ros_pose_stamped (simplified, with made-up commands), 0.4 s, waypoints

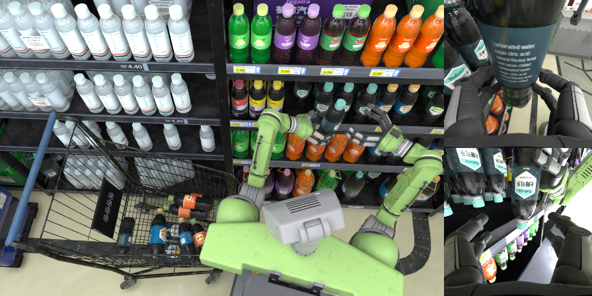R 534 -120 1283, 44 90 0, -90 44 2, 101, tips 18 -58 147, 18 59 147, -18 58 147, -18 -59 147. L 549 -31 1158, 34 -83 -44, -93 -38 1, 52, tips 18 32 146, 18 -36 146, -18 -38 146, -18 34 146. Base. Camera -251 86 2432, 43 17 -88, 27 -96 -5
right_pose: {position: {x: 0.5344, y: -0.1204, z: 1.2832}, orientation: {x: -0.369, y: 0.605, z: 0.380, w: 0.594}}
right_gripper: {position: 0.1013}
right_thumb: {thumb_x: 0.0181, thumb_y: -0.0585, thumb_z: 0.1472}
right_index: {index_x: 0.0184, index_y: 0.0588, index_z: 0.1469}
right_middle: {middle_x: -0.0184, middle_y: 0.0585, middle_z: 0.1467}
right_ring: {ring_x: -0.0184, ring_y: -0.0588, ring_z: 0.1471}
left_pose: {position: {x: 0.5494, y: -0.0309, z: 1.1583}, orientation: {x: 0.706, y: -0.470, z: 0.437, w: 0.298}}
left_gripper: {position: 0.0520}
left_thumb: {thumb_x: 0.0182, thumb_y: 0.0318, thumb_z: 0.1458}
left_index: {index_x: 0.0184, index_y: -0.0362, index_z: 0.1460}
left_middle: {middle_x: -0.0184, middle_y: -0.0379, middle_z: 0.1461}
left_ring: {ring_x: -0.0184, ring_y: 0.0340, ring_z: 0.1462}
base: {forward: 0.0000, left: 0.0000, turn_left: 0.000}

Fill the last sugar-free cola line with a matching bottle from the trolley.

right_pose: {position: {x: 0.5340, y: -0.1193, z: 1.2827}, orientation: {x: -0.370, y: 0.605, z: 0.380, w: 0.594}}
right_thumb: {thumb_x: 0.0182, thumb_y: -0.0587, thumb_z: 0.1471}
right_index: {index_x: 0.0184, index_y: 0.0592, index_z: 0.1469}
right_middle: {middle_x: -0.0184, middle_y: 0.0588, middle_z: 0.1467}
right_ring: {ring_x: -0.0184, ring_y: -0.0591, ring_z: 0.1471}
left_pose: {position: {x: 0.5524, y: -0.0488, z: 1.1683}, orientation: {x: 0.705, y: -0.469, z: 0.440, w: 0.298}}
left_gripper: {position: 0.0374}
left_thumb: {thumb_x: 0.0182, thumb_y: -0.0015, thumb_z: 0.1317}
left_index: {index_x: 0.0184, index_y: 0.0146, index_z: 0.1233}
left_middle: {middle_x: -0.0184, middle_y: 0.0140, middle_z: 0.1233}
left_ring: {ring_x: -0.0184, ring_y: -0.0147, ring_z: 0.1228}
base: {forward: 0.0000, left: 0.0002, turn_left: 0.000}
